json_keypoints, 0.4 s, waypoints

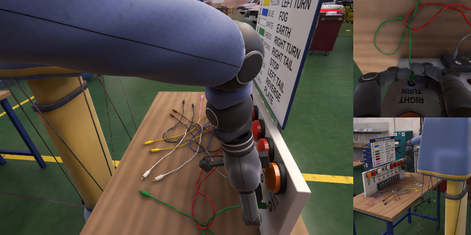R 733 -516 126, 28 -2 -96, 7 100 0, 2, tips 0 -15 160, 15 5 160, -15 13 161. Base. Camera 624 -799 538, -16 83 -53, 99 16 -6
{"arm": {"points": [699.5, -513.6, 241.4, 732.4, -526.7, 126.2, 733.9, -504.9, 126.2], "thumb": [0.0, -15.4, 159.5], "index": [15.2, 5.1, 160.1], "middle": [-15.2, 12.9, 160.6]}, "base": [0.0, 0.0, 0.000]}

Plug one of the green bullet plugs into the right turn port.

{"arm": {"points": [703.5, -513.4, 241.6, 736.4, -525.7, 126.5, 737.8, -505.7, 126.5], "thumb": [0.0, 6.8, 144.9], "index": [15.2, -9.9, 150.1], "middle": [-15.2, -5.1, 150.6]}, "base": [0.1, 0.0, 0.000]}
